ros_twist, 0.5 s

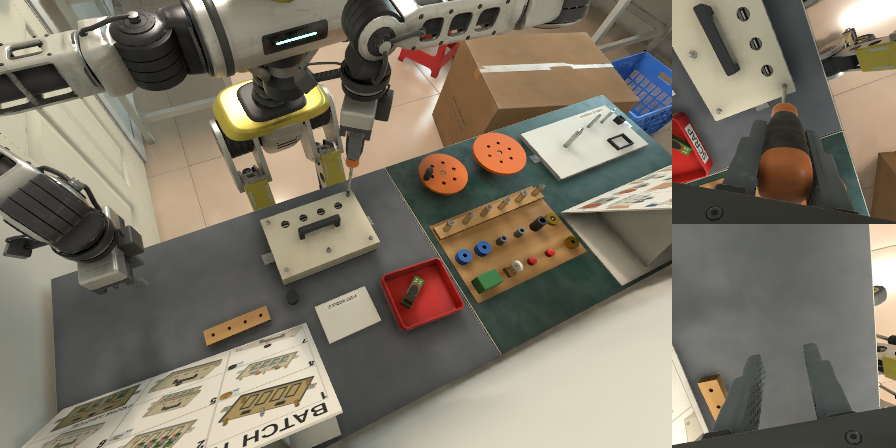R 291 -391 912, 0 0 -100, -100 8 0, 32. L 282 28 1008, 0 1 -100, -77 64 0, 29. Base. Camera 607 -212 1451, -40 26 -88, 48 88 5

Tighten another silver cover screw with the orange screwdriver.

right_twist: {linear: {x: 0.000, y: 0.000, z: 0.000}, angular: {x: 0.00, y: 0.00, z: 0.00}}
right_gripper: {position: 0.032}
left_twist: {linear: {x: -0.003, y: 0.001, z: 0.000}, angular: {x: 0.00, y: 0.00, z: 2.24}}
left_gripper: {position: 0.001}
cmd_vel: {linear: {x: 0.000, y: 0.000}, angular: {z: 0.000}}
